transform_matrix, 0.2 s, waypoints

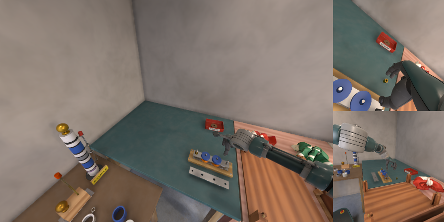R 549 -360 890, -1 1 -100, 91 -42 -1, 57, tips 15 11 124, 24 83 126, 6 83 126, -10 40 65, -21 39 59. Base. Camera 141 -7 1452, 82 -1 -57, -2 -100 0
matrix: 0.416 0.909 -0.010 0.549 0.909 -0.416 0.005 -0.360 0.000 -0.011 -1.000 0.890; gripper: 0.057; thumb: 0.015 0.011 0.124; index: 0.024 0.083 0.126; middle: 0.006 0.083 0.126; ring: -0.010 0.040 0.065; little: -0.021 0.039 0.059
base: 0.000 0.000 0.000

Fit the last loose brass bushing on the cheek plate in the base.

matrix: 0.416 0.909 -0.011 0.576 0.909 -0.416 0.006 -0.399 0.001 -0.013 -1.000 0.884; gripper: 0.036; thumb: 0.015 0.022 0.124; index: 0.024 0.072 0.126; middle: 0.006 0.070 0.126; ring: -0.010 0.040 0.066
